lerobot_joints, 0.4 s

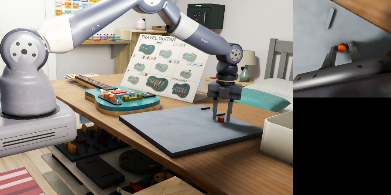R joints 21 69 44 -1 67 -54, 643 -241 36, 0 0 -100, 55 -84 0, 36. Torso joints 526. Base. Camera -177 -809 354, 62 74 -26, 78 -63 4
{"j1.pos": 21.4, "j2.pos": 69.2, "j3.pos": 44.1, "j4.pos": -0.8, "j5.pos": 66.6, "j6.pos": -54.2, "grip.pos": 32, "t1.pos": 526.0, "forward.pos": 0.0, "left.pos": 0.0, "turn_left.pos": 0.0}

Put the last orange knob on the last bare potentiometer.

{"j1.pos": 21.4, "j2.pos": 69.3, "j3.pos": 44.2, "j4.pos": -0.8, "j5.pos": 66.3, "j6.pos": -54.2, "grip.pos": 32, "t1.pos": 526.0, "forward.pos": 0.0, "left.pos": 0.0, "turn_left.pos": 0.0}
